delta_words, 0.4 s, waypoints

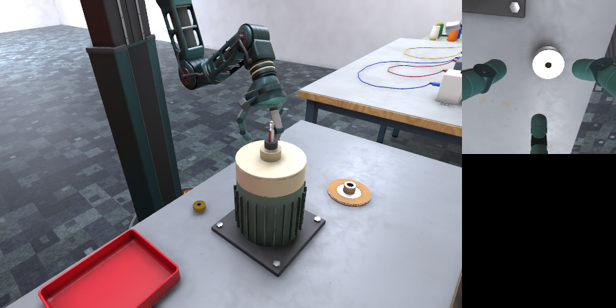R 73 364 671, 0 100 0, -37 0 93, 72, tips 0 -44 152, 39 22 152, -38 22 152. Base. Camera 1224, -2 53 85, 100 5 0

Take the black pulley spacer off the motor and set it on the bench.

R left 4 up 127 near 75 cw 7 open 1t500500500i500500500m500500500 B500500500
